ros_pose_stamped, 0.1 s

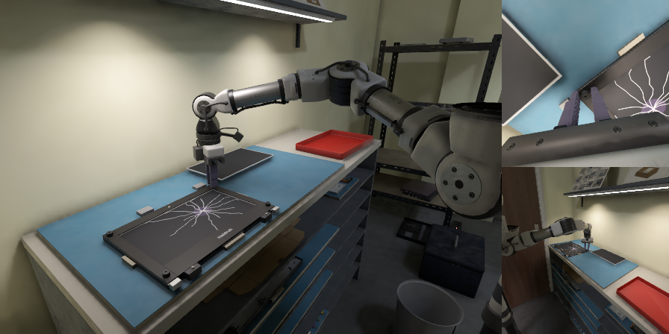R 838 -60 42, 0 0 -100, -84 54 0, 21. Base. Camera 337 512 376, 50 -79 -36, -85 -53 -2
pose: {position: {x: 0.8378, y: -0.0602, z: 0.0415}, orientation: {x: -0.481, y: 0.877, z: -0.001, w: 0.001}}
gripper: {position: 0.0213}
base: {forward: 0.0000, left: 0.0000, turn_left: 0.000}

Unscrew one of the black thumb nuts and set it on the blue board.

pose: {position: {x: 0.8378, y: -0.0602, z: 0.0415}, orientation: {x: -0.492, y: 0.870, z: -0.001, w: 0.001}}
gripper: {position: 0.0072}
